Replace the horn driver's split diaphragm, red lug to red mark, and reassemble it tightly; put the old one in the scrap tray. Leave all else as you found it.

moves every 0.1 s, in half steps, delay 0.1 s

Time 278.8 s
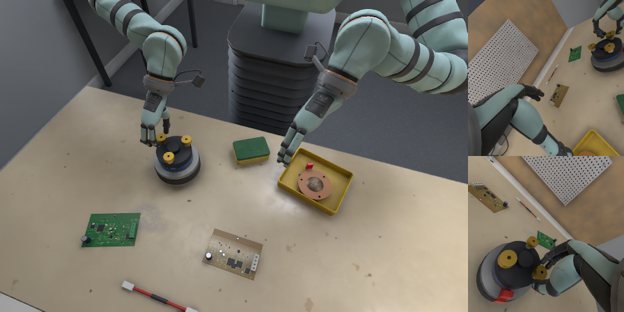C555 R455624347500600500455500411030t512518604i518561605m503561606e416566424 L530601326500600499563501577081t513516600i518405601m503405602e613584361

R501498503500456500500
R501498503498440499500
R501496503498430499500
R501496503500426500500
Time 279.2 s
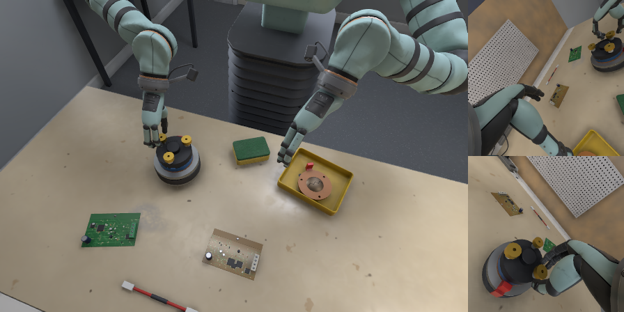C555 R455624348500600500483500401030t512518604i518561605m503561606e413564428 L531601326500600499563501577081t513516600i518405601m503405602e613584361

R501498503500426500500
R501498503501426498500
R502496501501432498500
R503494499498458499500
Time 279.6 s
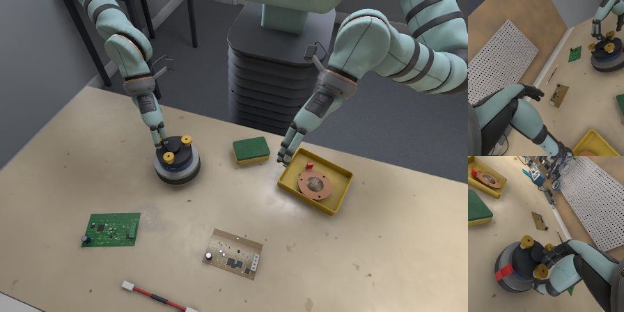C555 R454624348500600501538501408030t512518604i518560605m503561606e411559430 L530601326500600499563501577081t513516600i518405601m503405602e613584361

hold
hold
hold
Rt501504501i500495500m500494500
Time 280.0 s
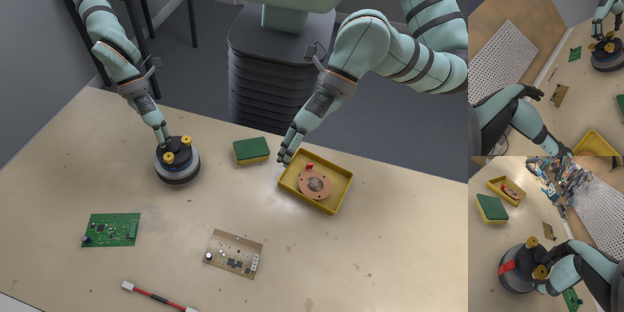C555 R455624348500600500554500416030t512518604i518561605m503561606e411558430 L530601326500600499563501577081t513516600i518405601m503405602e613584361

hold
Rt501504500i500495500m500494500
Rt500505500i500495500m500495500
Rt500503499i499498499m500498499
Rt501510497i499493498m500497498
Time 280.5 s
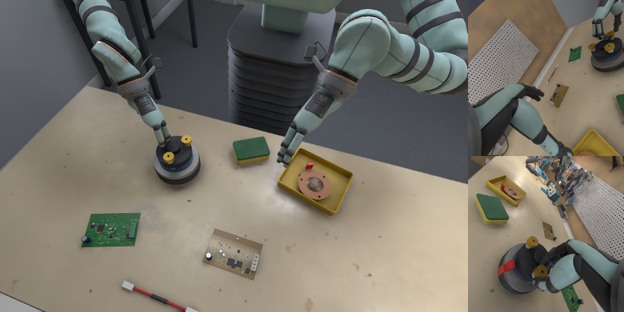C555 R455624348500600500554500416020t513522605i518556606m503555606e411558430 L530601326500600499563501577081t513516600i518405601m503405602e613584361

Rt502518494i499489496m500495497
Rt502520493i499487496m500494497
R501496503500510500500t502519494m501493498
R502496501500528500500
R502496501500530500500
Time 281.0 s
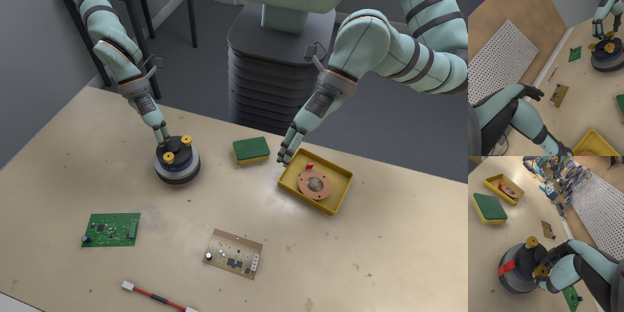C555 R455624348500600500549500413018t512524604i517555605m503554605e411558430 L530601326500600499563501577081t513516600i518405601m503405602e613584361

R501496503500516500500
hold
hold
R501498503500542500500e503520499
